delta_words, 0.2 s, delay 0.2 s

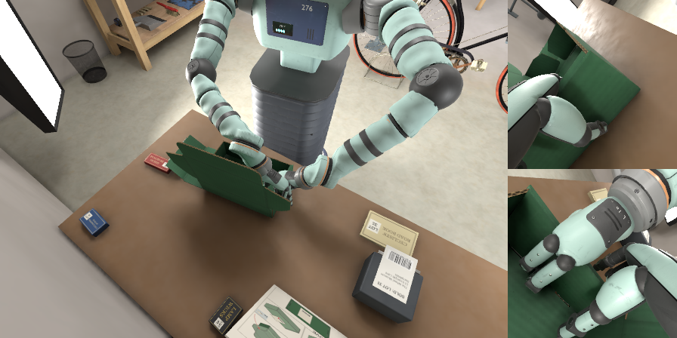R 36 706 372, -7 98 -16, 89 -1 -45, 56, tips 13 -7 104, 13 85 105, 6 38 55. L 63 745 420, -9 99 -5, 89 5 -46, 3, tips 13 -32 103, 18 -48 103, 4 -48 103. Base. Camera 761, -4 83 56, 100 5 0

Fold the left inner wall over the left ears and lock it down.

R left 5 down 15 away 2 tipaway 0 close 1t501500500i500500500m499500515 L down 12 tipaway 0 open 3t500502500i500498500m500498500 B500500500
